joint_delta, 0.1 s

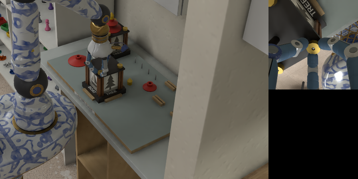R joints 5 -4 9 133 4 48 161, 358 36 160, 4 5 -100, -93 -35 -5, 18, tips 0 -17 147, 15 9 147, -15 8 147. Torso joints 549. Base. Camera -398 -1144 1173, 49 62 -62, 81 -58 5

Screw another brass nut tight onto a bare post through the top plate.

R489491486497499513253502t500500500i502501500m500501500 B500500500
